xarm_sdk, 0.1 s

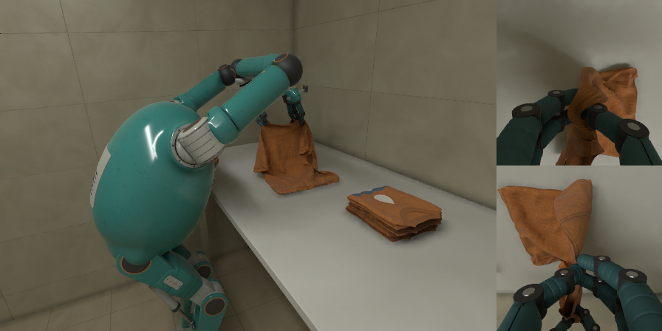R 423 77 241, 39 -5 -92, 1 100 -5, 0, tips 0 -3 146, 12 6 147, -12 4 147. L 585 58 227, 29 -5 -96, -1 -100 5, 0, tips 0 6 146, 12 -6 147, -12 -5 147. Base. Camera -102 -993 490, 36 87 -34, 91 -40 -5
right.set_servo_cartesian([423.3, 76.5, 240.8, -177.1, 22.7, -179.5])
right.set_gripper_position(0)
right.move_thumb(0.0, -2.7, 145.9)
right.move_index(11.5, 5.7, 147.0)
right.move_middle(-11.5, 4.4, 146.7)
left.set_servo_cartesian([585.5, 58.3, 227.5, 177.0, -17.0, 0.4])
left.set_gripper_position(0)
left.move_thumb(0.0, 6.4, 146.3)
left.move_index(11.5, -5.9, 147.3)
left.move_middle(-11.5, -5.4, 146.9)
base.move(0.0, 0.0, 0.0)

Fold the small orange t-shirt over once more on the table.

right.set_servo_cartesian([424.1, 91.2, 226.8, -176.7, 21.6, -179.8])
right.move_thumb(0.0, 23.2, 129.3)
right.move_index(11.5, -15.1, 136.1)
right.move_middle(-11.5, -15.7, 136.0)
left.set_servo_cartesian([586.5, 72.1, 214.1, 176.3, -15.5, 0.6])
left.move_thumb(0.0, -21.1, 129.3)
left.move_index(11.5, 15.8, 136.0)
left.move_middle(-11.5, 15.2, 135.5)
base.move(-0.1, 0.0, 0.0)
